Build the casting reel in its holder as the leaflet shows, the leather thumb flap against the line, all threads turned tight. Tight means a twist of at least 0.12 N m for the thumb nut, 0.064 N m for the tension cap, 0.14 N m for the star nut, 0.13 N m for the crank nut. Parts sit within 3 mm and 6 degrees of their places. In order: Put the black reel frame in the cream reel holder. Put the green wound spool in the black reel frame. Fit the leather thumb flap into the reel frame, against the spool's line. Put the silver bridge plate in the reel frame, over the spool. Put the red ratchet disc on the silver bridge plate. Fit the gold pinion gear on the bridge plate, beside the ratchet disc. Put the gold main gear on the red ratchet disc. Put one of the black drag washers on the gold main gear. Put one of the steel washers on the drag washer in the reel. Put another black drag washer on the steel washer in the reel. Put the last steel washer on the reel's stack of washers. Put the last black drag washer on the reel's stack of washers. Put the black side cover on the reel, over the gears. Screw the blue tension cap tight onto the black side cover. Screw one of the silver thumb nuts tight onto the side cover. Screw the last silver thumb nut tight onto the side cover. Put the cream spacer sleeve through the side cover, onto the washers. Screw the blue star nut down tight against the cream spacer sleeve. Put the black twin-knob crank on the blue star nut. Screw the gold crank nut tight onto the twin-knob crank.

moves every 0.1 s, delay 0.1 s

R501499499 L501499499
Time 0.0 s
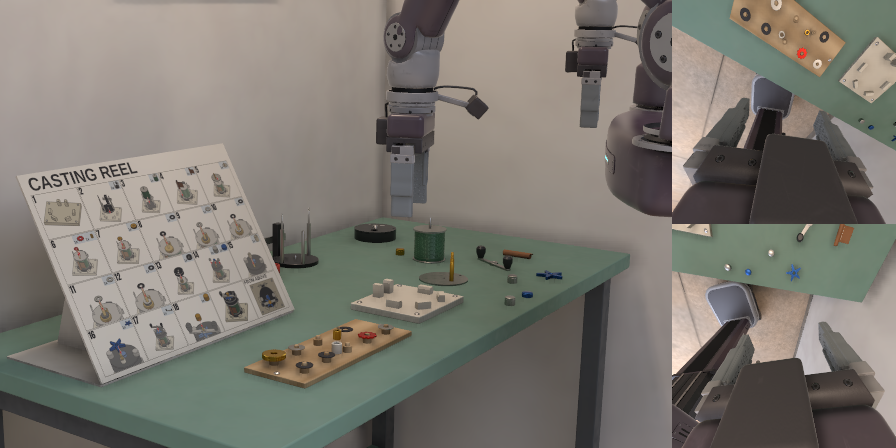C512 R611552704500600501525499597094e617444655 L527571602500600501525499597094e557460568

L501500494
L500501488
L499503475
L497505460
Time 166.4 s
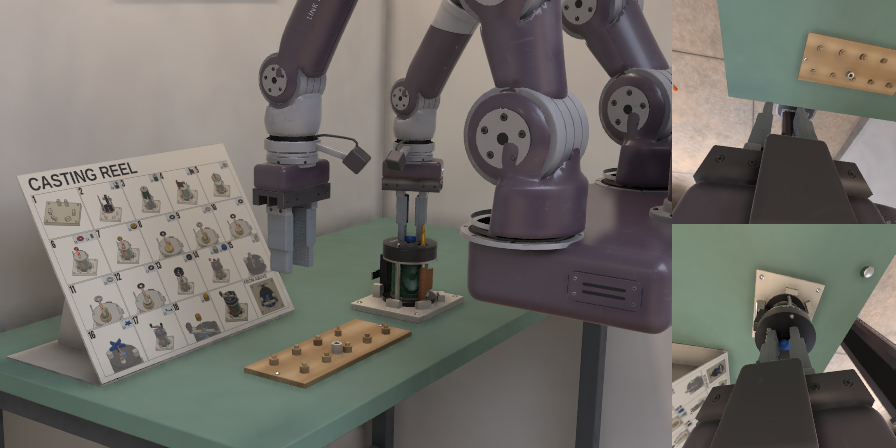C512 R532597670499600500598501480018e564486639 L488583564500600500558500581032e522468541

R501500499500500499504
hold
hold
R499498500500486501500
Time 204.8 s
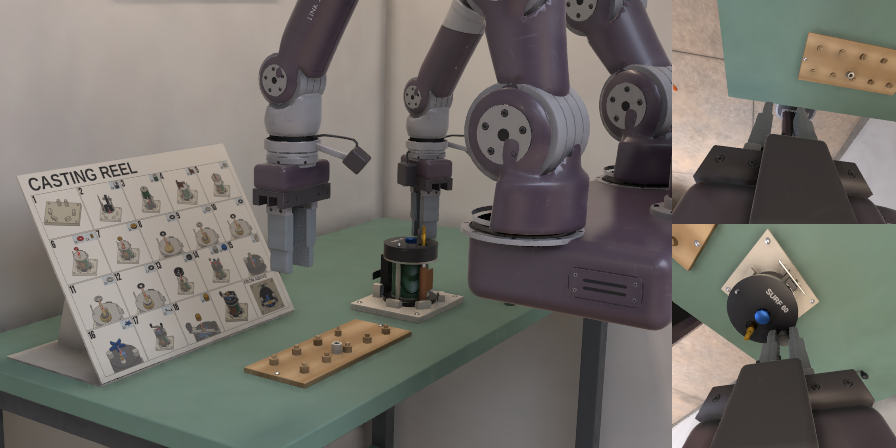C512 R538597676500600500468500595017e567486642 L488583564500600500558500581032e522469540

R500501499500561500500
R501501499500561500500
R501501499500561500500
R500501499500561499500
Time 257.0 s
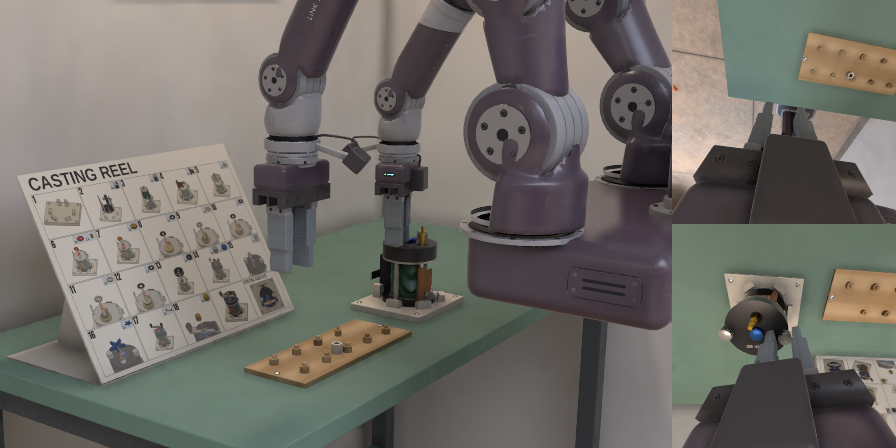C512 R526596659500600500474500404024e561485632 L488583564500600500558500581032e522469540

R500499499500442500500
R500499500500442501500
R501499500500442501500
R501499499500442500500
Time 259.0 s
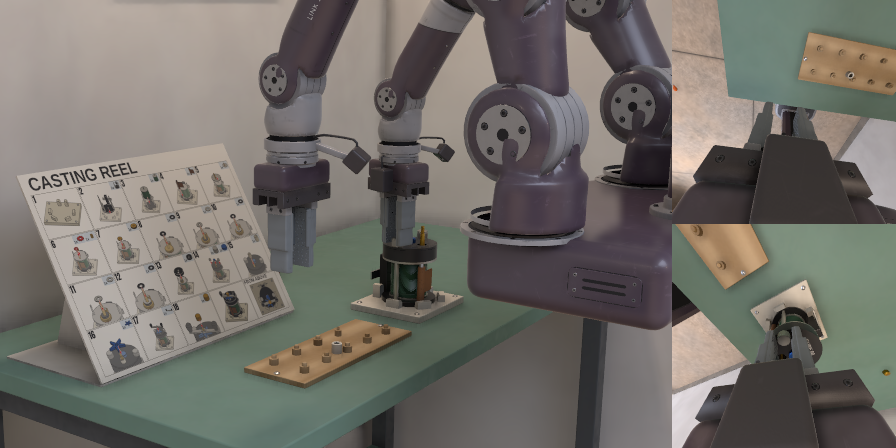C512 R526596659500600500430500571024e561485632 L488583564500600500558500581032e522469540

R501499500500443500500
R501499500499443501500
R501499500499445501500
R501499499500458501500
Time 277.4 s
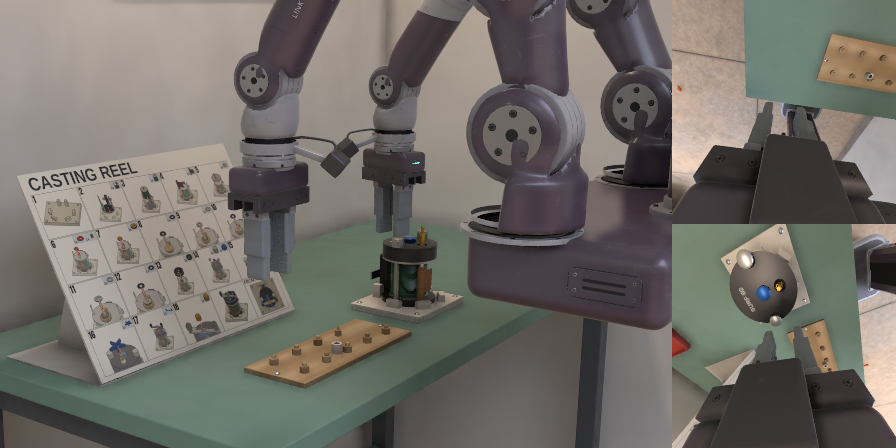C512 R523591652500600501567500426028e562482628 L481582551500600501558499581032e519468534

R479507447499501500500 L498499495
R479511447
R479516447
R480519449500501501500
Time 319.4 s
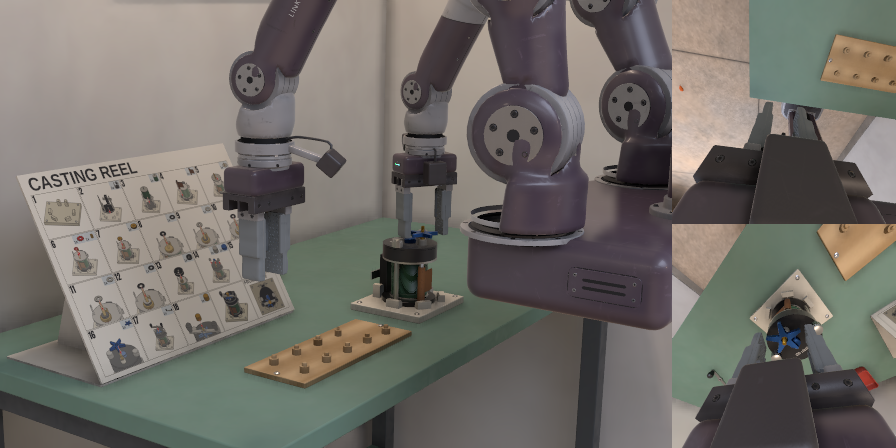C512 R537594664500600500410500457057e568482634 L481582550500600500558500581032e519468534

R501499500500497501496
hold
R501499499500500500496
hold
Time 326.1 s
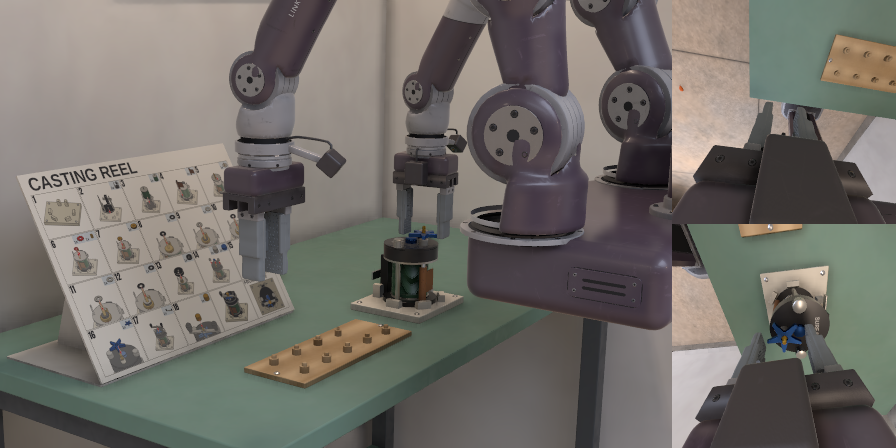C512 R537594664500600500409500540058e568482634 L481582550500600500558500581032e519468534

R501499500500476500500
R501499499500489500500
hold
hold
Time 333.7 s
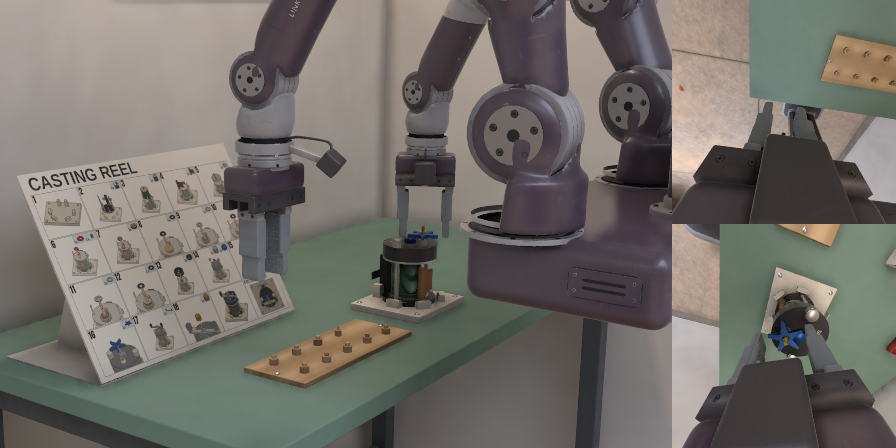C512 R537594664500600500401500511058e568482634 L481582550500600500558500581032e519468534

R501499499
R501499499500500500496
hold
R501500499500500500496
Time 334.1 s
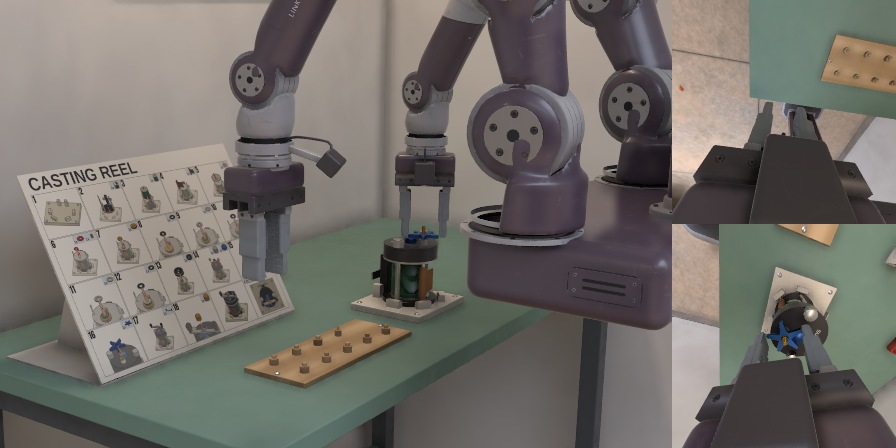C512 R537594664500600500401500512050e568482634 L481582550500600500558500581032e519468534

hold
R501500499500500500496
hold
R501500499500500500496
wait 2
R500500499500525500500
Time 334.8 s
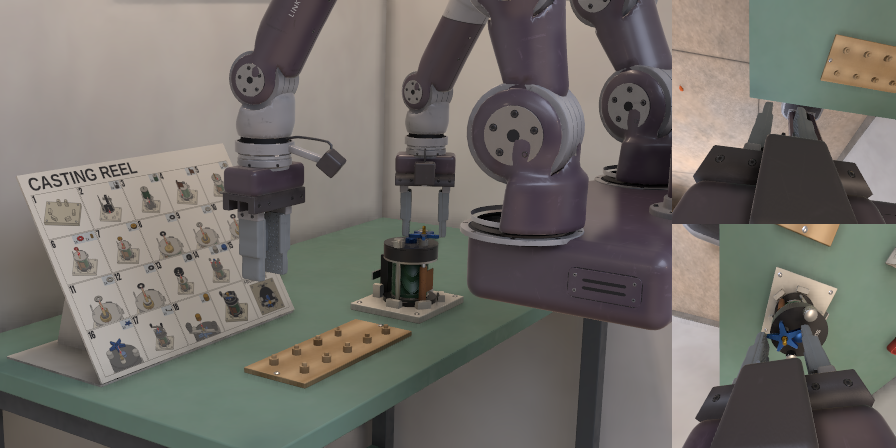C512 R537594664500600500401500512048e568482634 L481582550500600500558500581032e519468534

R500500499500550500500
R500500499501561500500
R500500500501562500500
R500500500500561500500
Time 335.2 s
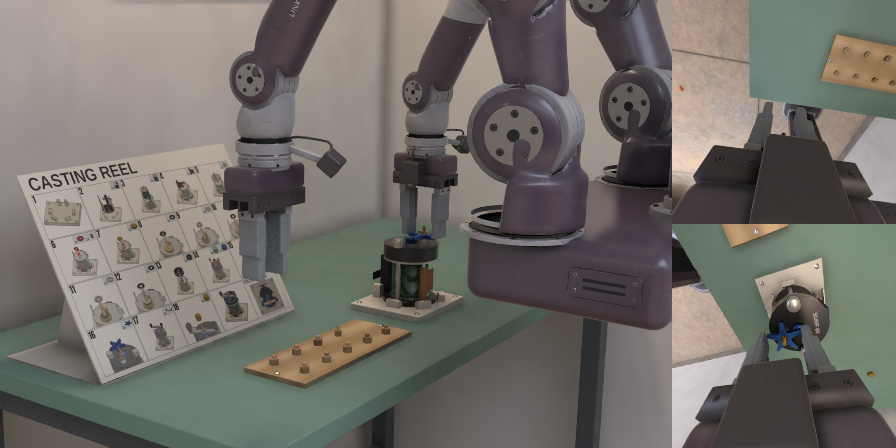C512 R537594664500600500430500572048e568482634 L481582550500600500558500581032e519468534

R500500500500561500500
R500500500500562500500
R500500500500562499500
R500500500500562499500
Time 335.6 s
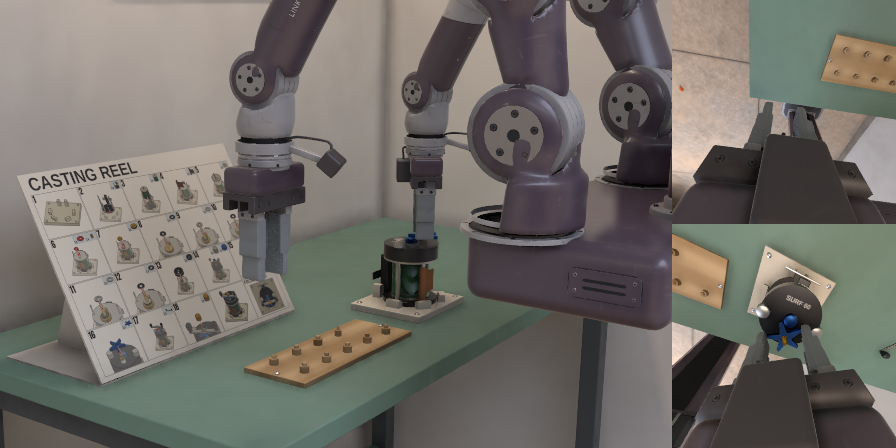C512 R537594664500600500512500599048e568482634 L481582550500600500558500581032e519468534

R500500500500562500500
R501500500501562500500
R501500500501562500500
R501500500500561500500
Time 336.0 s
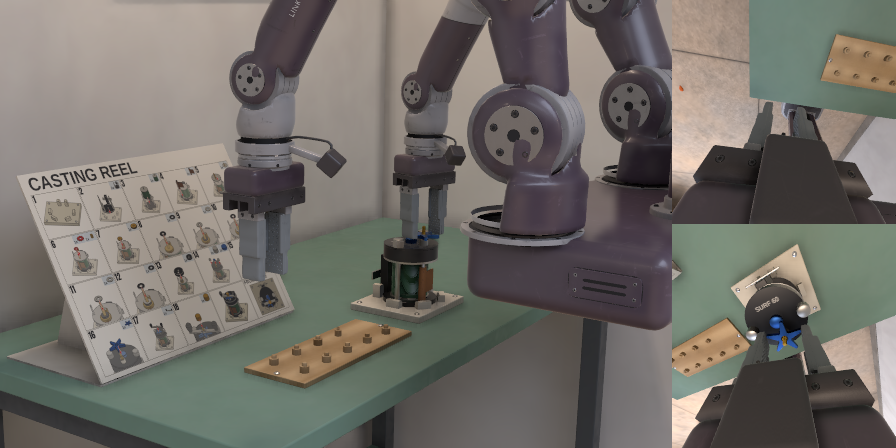C512 R537594664500600500584500554048e568482635 L481582550500600500558500581032e519468534

R501500500500562499500
R501500500500562499500
R501500500501560499500
R501500500501551500500
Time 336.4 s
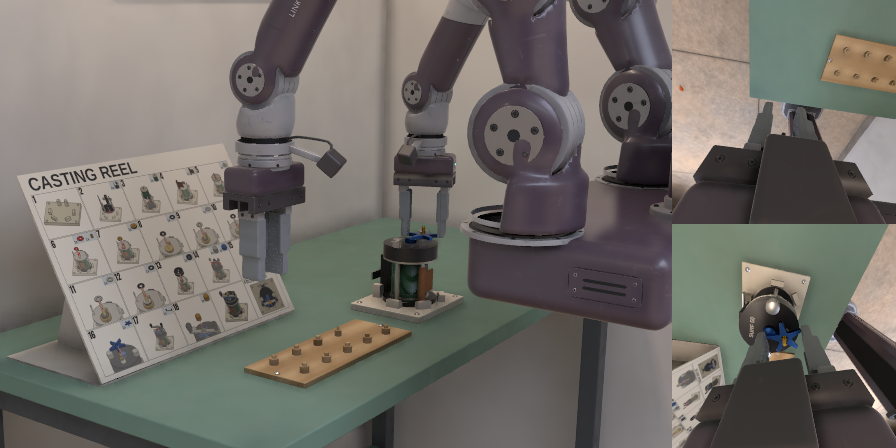C512 R537594664500600500595500468048e568482635 L481582550500600500558500581032e519468534

R501500500500543500500
R501499500500538500500
R502499500500537500500
R502499499500537500506
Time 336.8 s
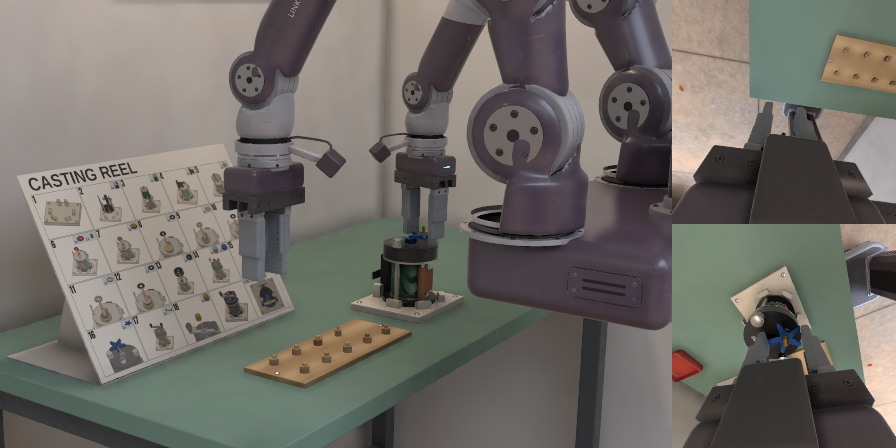C512 R537594665500600500559500419047e568482635 L480582550500600500558500581032e519468534

R502499498500535499506
R501499498500522499500
R500500498500509500500
hold
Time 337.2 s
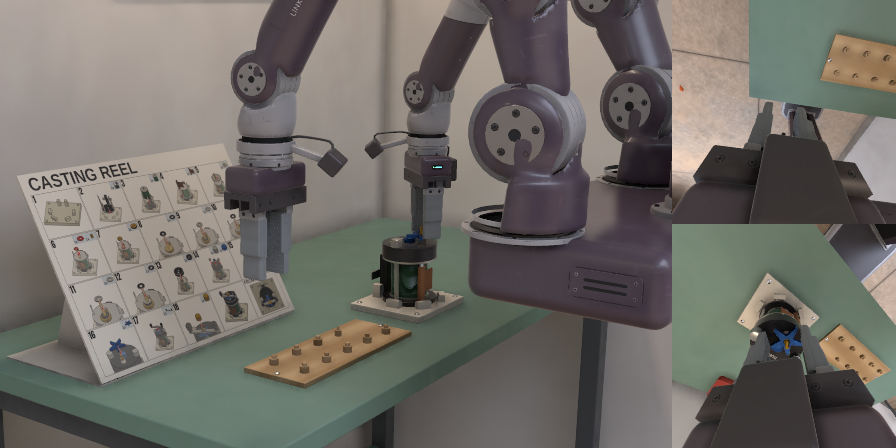C512 R538594665500600501525500403046e568482634 L481581550500600500558500581032e519468534

hold
hold
hold
R499501499499500501514 L496499501
R499500498 L491499503
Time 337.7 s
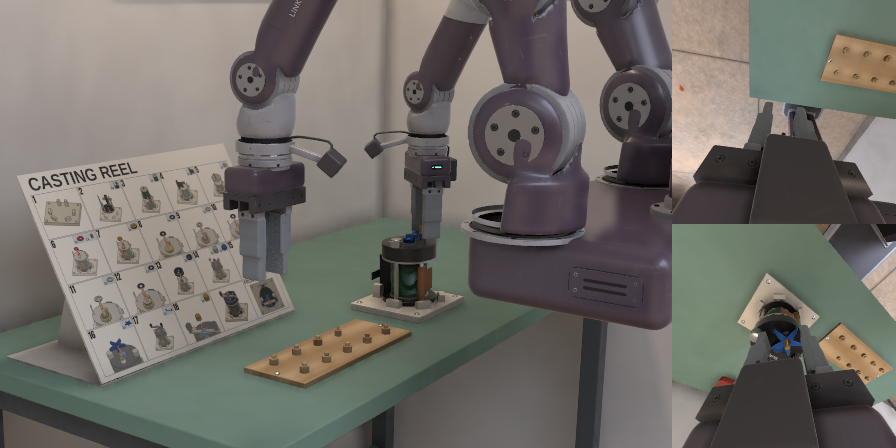C512 R538594665500600501524501403045e568482634 L481582550500600500558500581032e519468534

R499495499 L484500506
R500488499500500500500 L479500508
R501481499 L479499507
R501478499 L482499506
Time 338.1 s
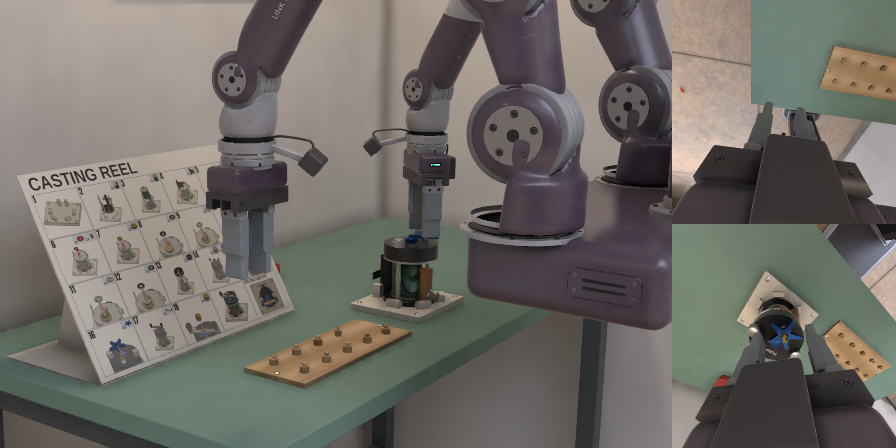C512 R537592664500600500523500403059e569481634 L474582553500600500558500581032e515470535

R501482499 L487499505
R501488500 L492499503
R501494500
hold
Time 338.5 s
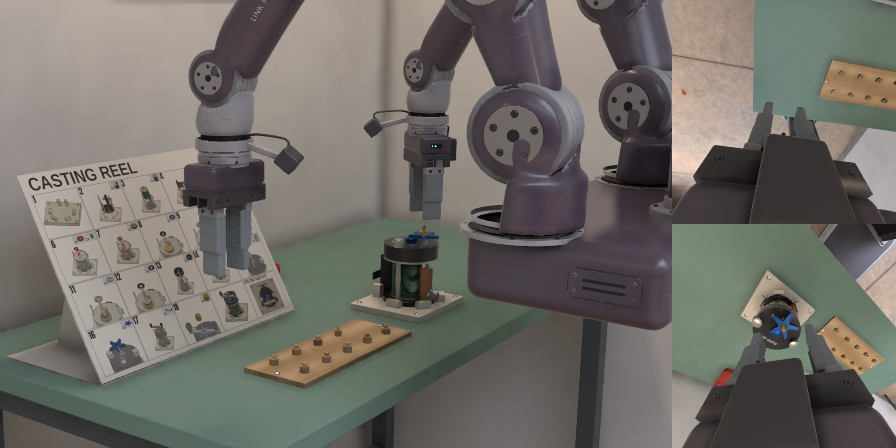C512 R537585664500600500523500403059e571477631 L468582555500600500558500581032e511472537

hold
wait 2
L500500499
hold
hold
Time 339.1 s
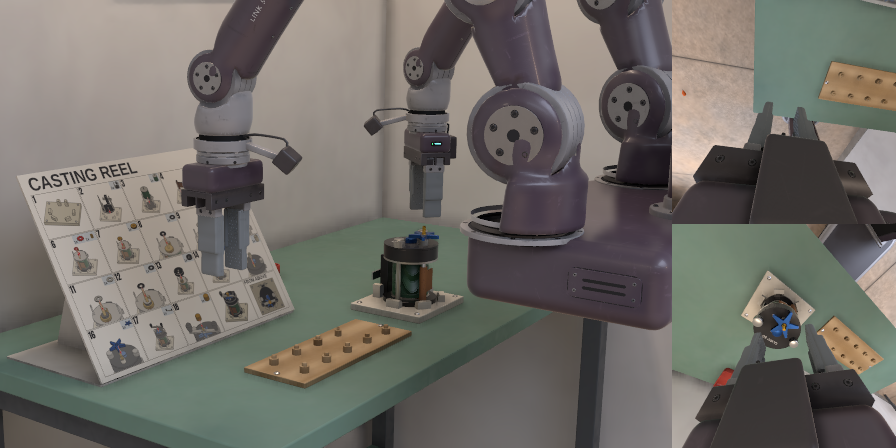C512 R537585664500600500523500403059e571476631 L468582555500600500558500581032e511472537

L501499499
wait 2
B501498500
B503490500
B507479500
B511468501
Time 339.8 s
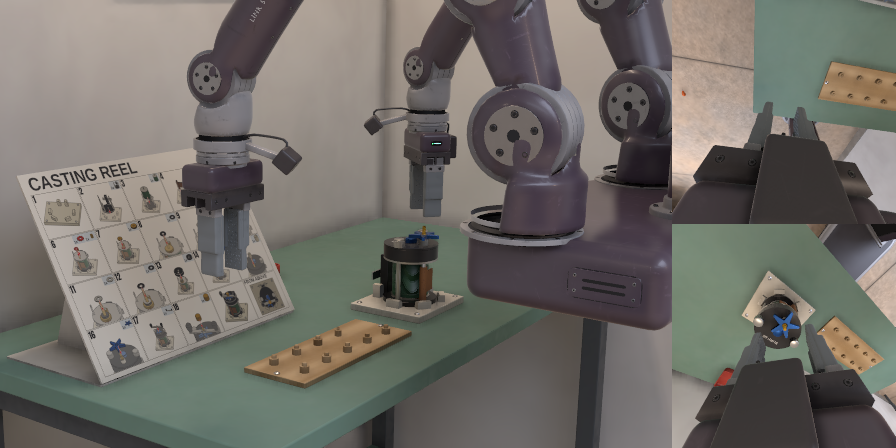C512 R537584665500600500523500403059e572476633 L468582556500600501558499581032e511472538

B514458501
B517449500
B519443500
B521438501
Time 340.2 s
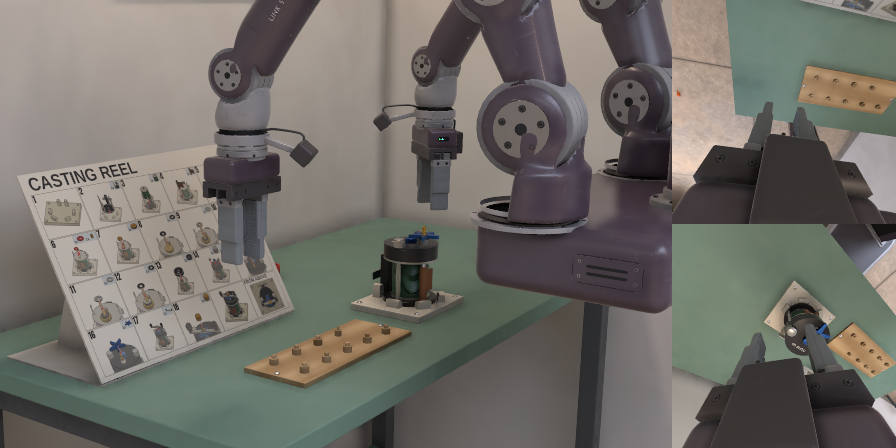C512 R543585682500600500524500403059e577477650 L473582573500600500558500581032e516472555

B522436501
B522436501
B521436500
B520439500
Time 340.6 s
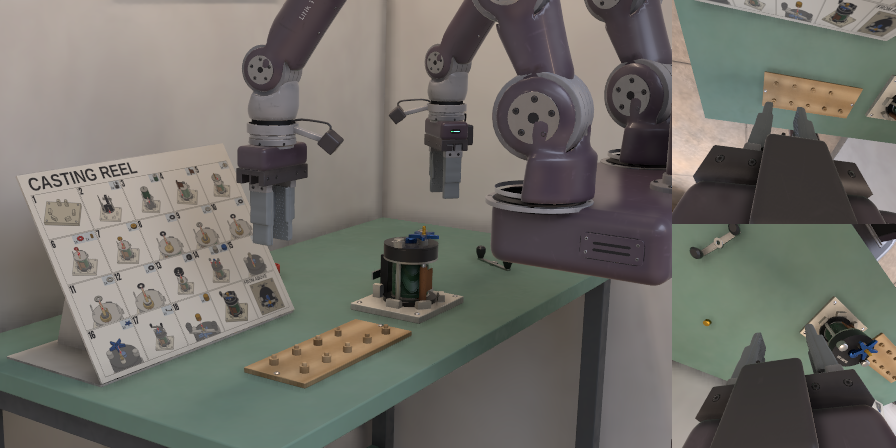C512 R550585709500600500524500403059e584476676 L481582599500600500558500582032e524472581

B519445500
B516453501
L499500497500500500500 B513462501
B509472500
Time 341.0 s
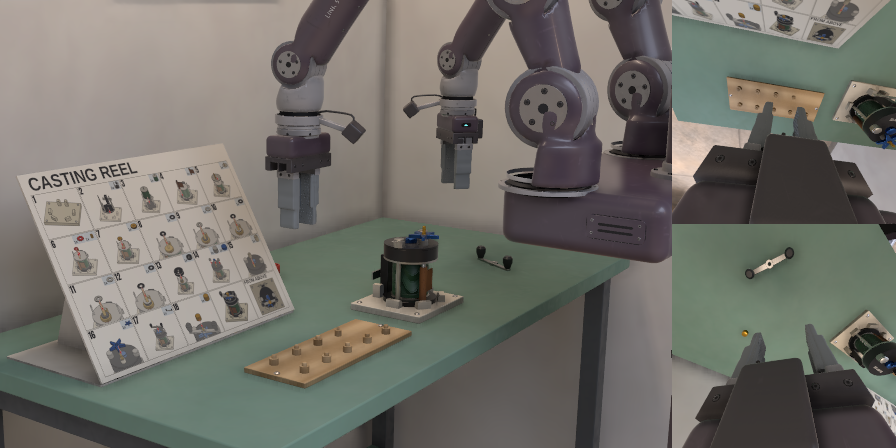C512 R557585733500600499524500403059e591476700 L488582624500600500558500582032e531472605

B506483500
hold
hold
hold
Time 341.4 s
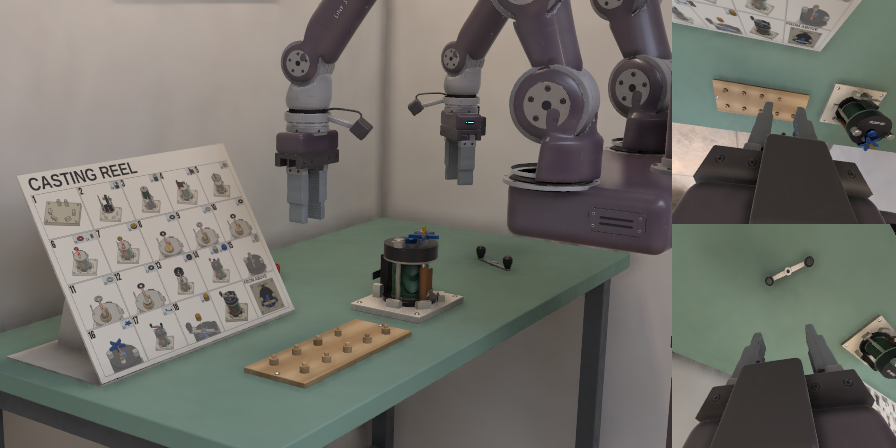C512 R560585741500600500524500403059e594476708 L491582632500600500558500582032e534472613

hold
hold
R504506504500499500479
R508513505500497500500
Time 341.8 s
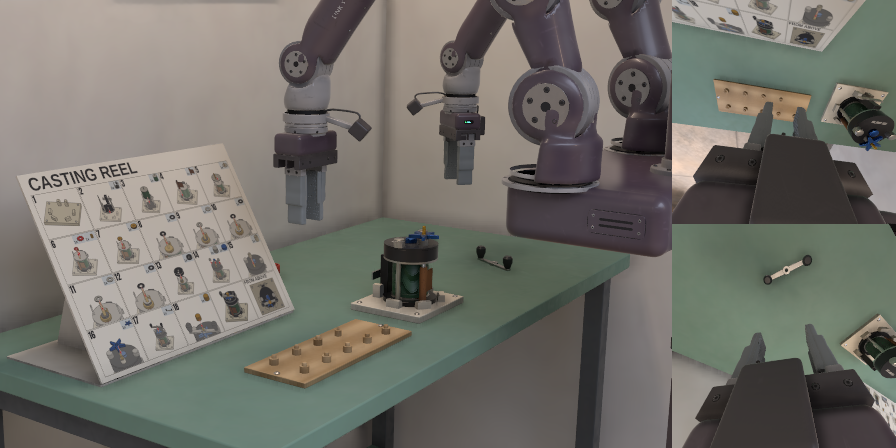C512 R559585740500600500524500403059e593476708 L490582631500600500558500582032e533472613

R515524509500494500500
R521535513500491500500
R524542516500490500500
R523543516500490501500
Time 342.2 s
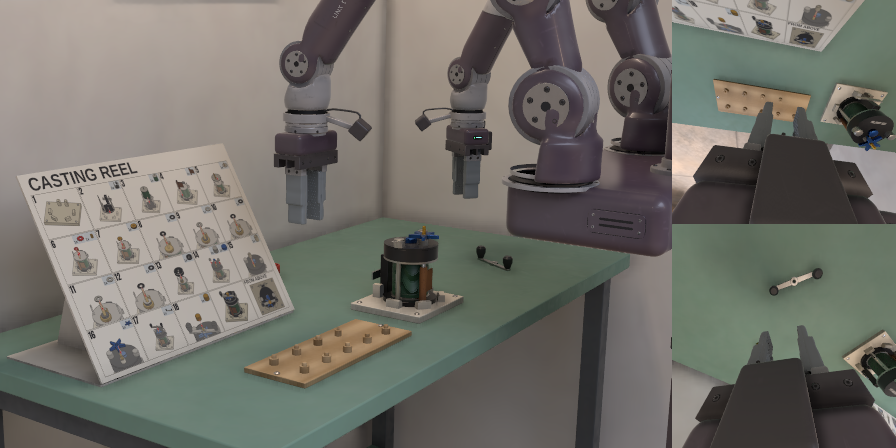C512 R565594744500600499532499405038e593482714 L490582631500600500558500582032e534472613

R519540512500492501500
R513533508501494500500
R507521504
R503513501
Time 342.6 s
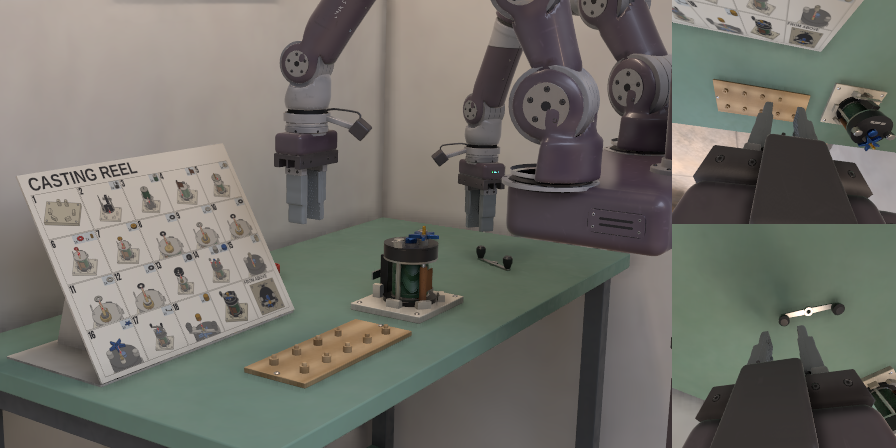C512 R572611750500600499543499410038e593493723 L490582631500600500558500582032e534472613

R501506499
hold
hold
R501499499
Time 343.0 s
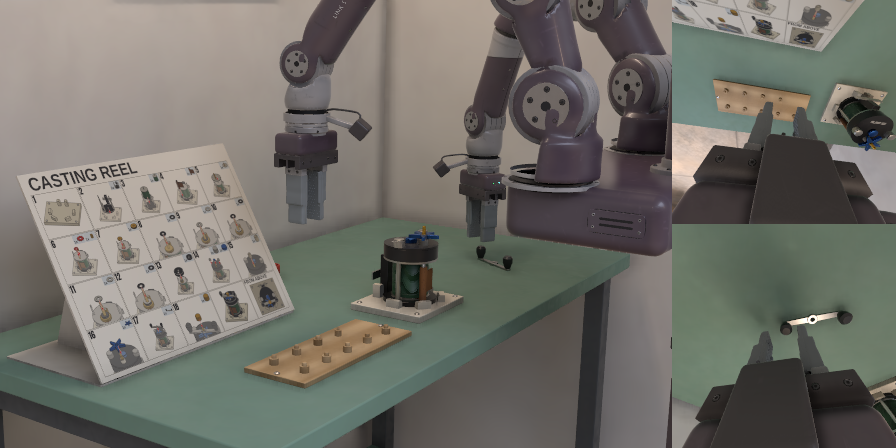C512 R573615750500600500543500410038e592496724 L490582631500600500558500582032e534472613

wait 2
R501504499
R502509498500499500500
R502514497
R501515498
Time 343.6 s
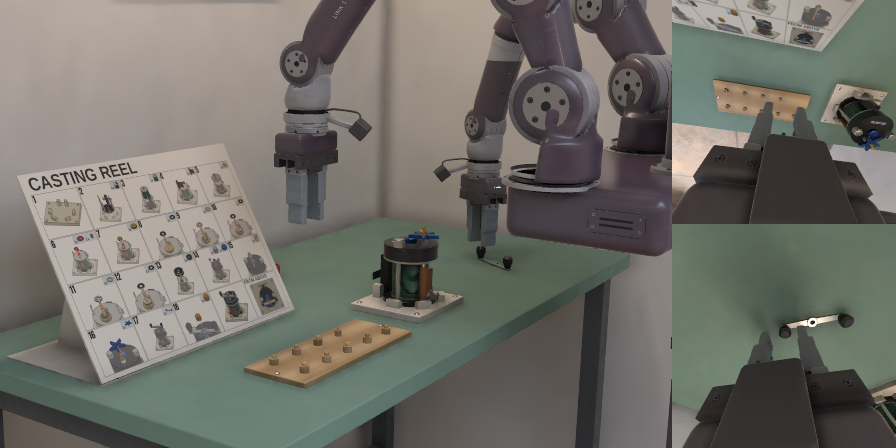C512 R573617750500600500544499410038e592497725 L490582631500600500558500582032e534472613

R501512499
R500507500
R500503500
R501501499
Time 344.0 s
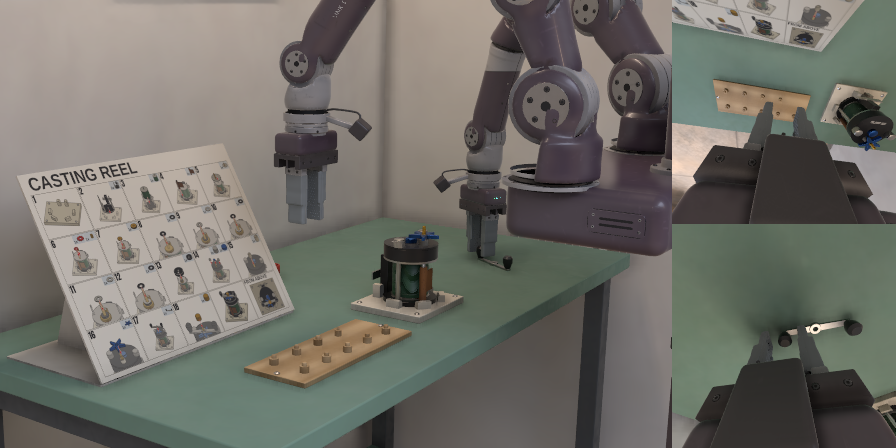C512 R573622750500600500544499410038e590501726 L490582631500600500558500582032e534472613

hold
R501499499500500500476
hold
hold
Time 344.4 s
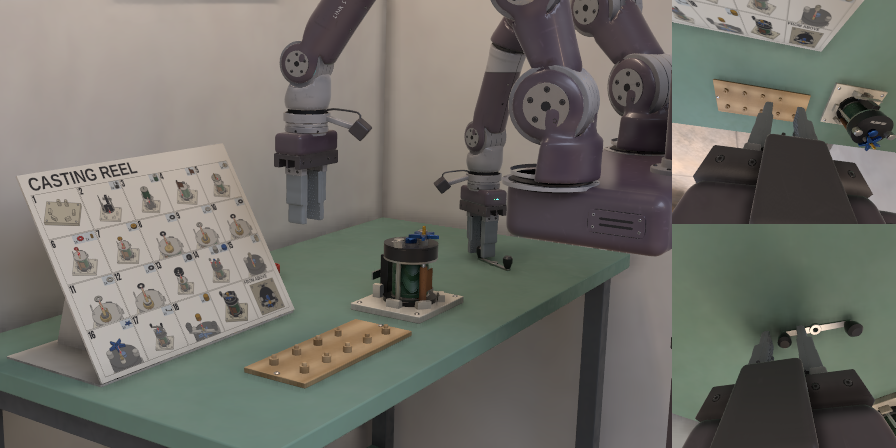C512 R573622750500600500544499410021e590502727 L490582631500600500558500582032e534472613

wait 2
R500499499501500501495
hold
R501499499500500500500
hold
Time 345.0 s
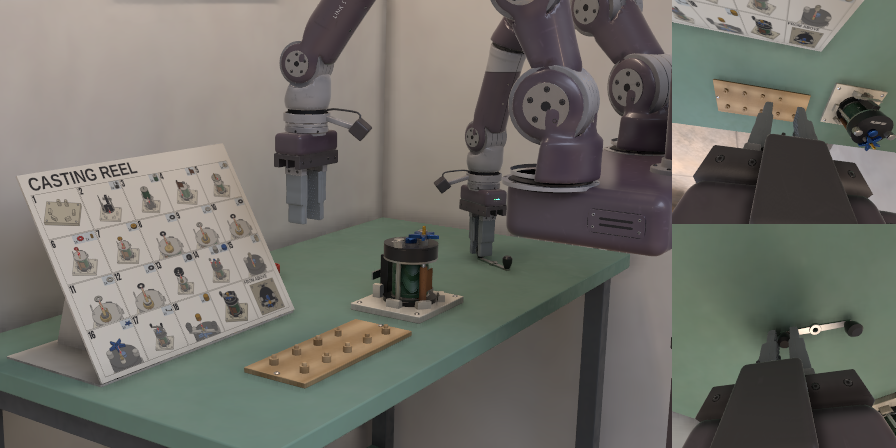C512 R573622750500600500544500410018e590502726 L490582631500600500558500582032e534472613

hold
R500494499500497500500
R499488496500493500500
R496483486500483500500
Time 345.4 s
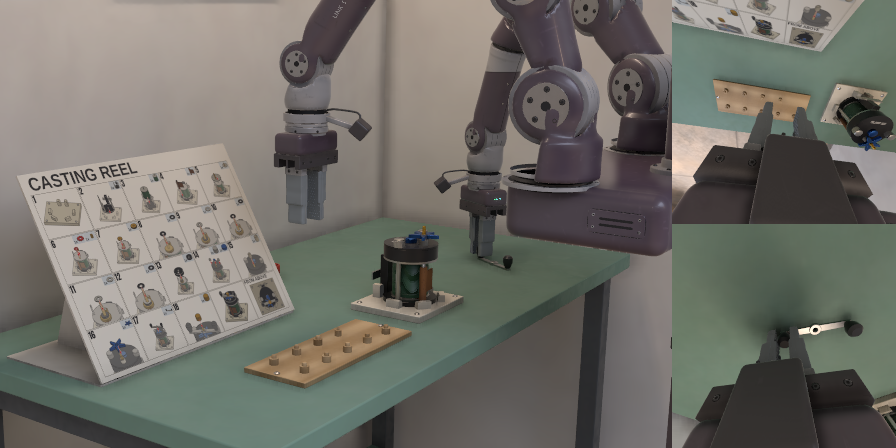C512 R573622750500600500545500411018e590501726 L490582631500600500558500582032e534472613

R493480475500472500500
R488479462500465500500
R484478452499461500500
R482477447499458500500
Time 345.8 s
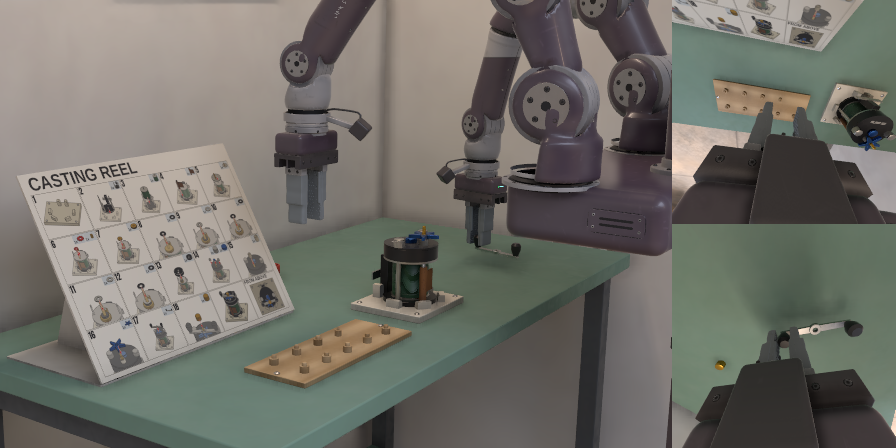C512 R570614740500600501574501432018e589493719 L490582631500600500558500582032e534472613

R482477445499456500500
R483478445498455500500
R483479445498455500500
R482478445498455500500
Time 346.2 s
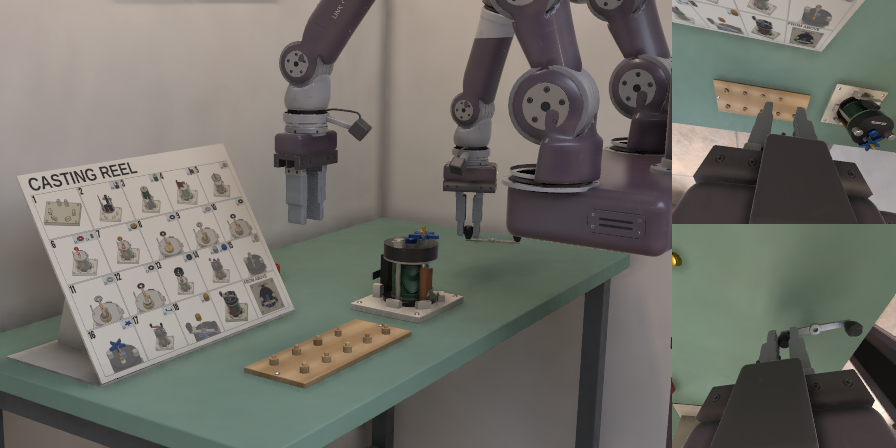C512 R562605718500600501599500488018e585484703 L490582631500600500558500582032e534472613

R482478445499455500500
R481478444499455500500
R482478445498455500500
R482478445498455500500
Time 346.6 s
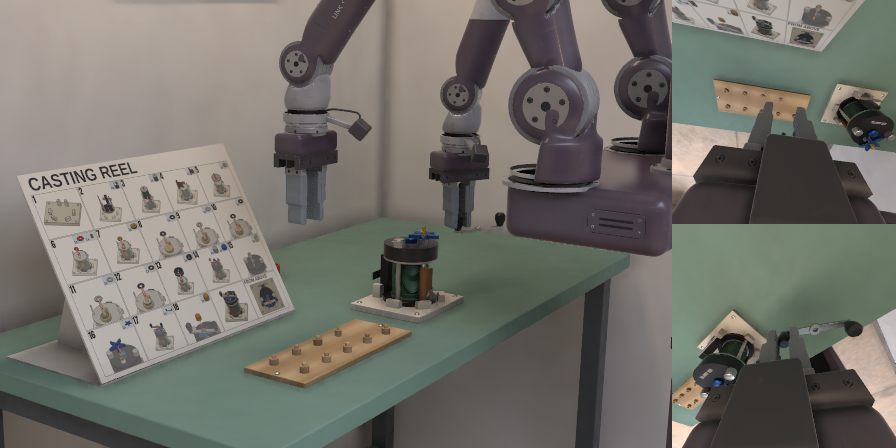C512 R554596695500600501586499551018e584477686 L490582631500600500558500582032e533472613

R482478445498455500500
R482478446498455500500
R482480448498457500500
R485483453499462500500
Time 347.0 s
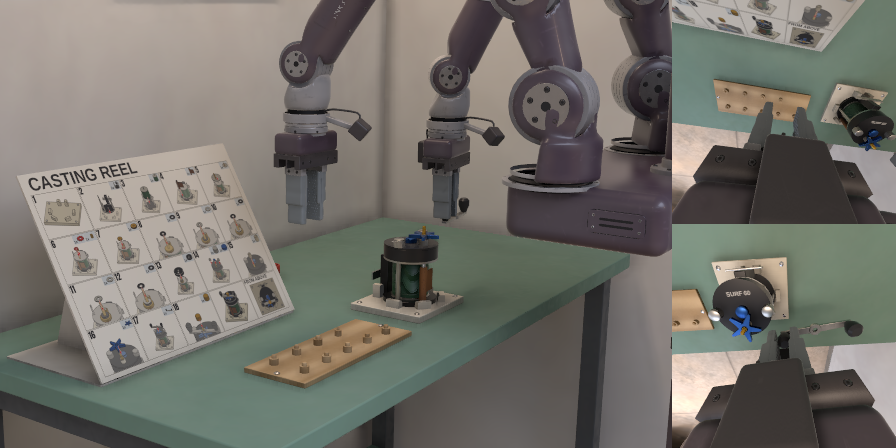C512 R546587673500600501538499593018e586473673 L490582631500600500558500582032e533472613

R487487460499468500500
R490494468499474500500
R493501477499480500500
R496506487499489501500
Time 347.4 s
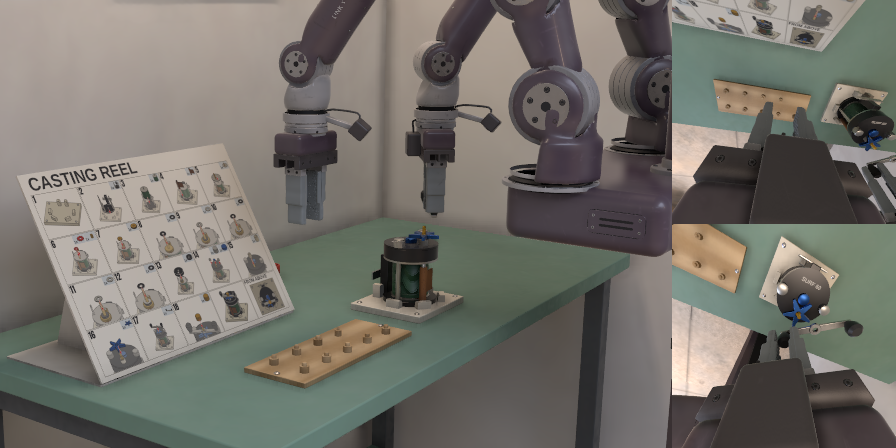C512 R540582656500600501491499600018e585473665 L490582631500600500558500582032e533472613

R499508495
hold
hold
hold
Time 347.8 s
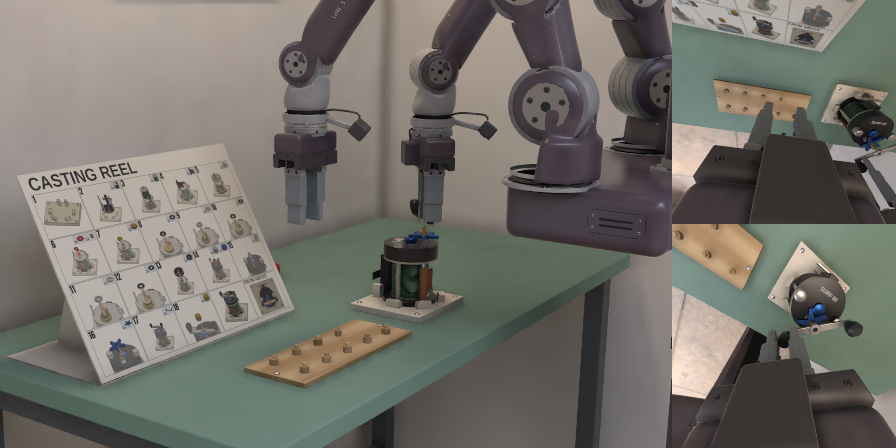C512 R539585653500600500481500598018e583475663 L490582631500600500558500582032e533472613

hold
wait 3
R502503500
R503507499
R503508499
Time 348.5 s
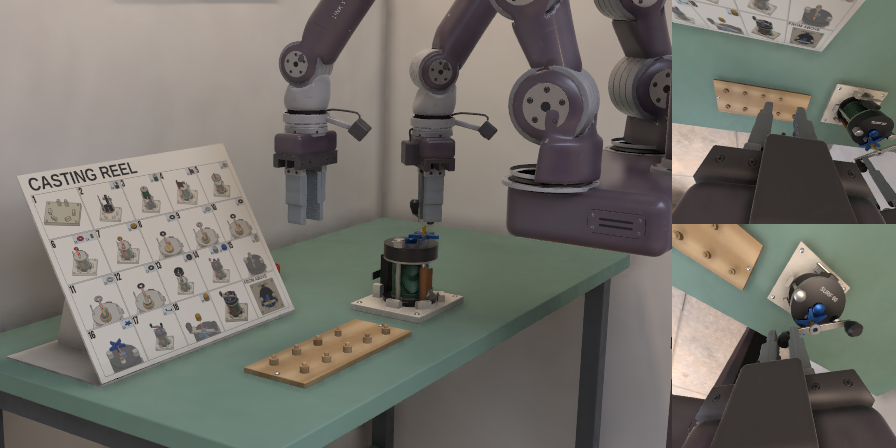C512 R539585653500600500481500598018e583475663 L490582631500600500558500582032e533472613

R502507500
R501504500
hold
hold
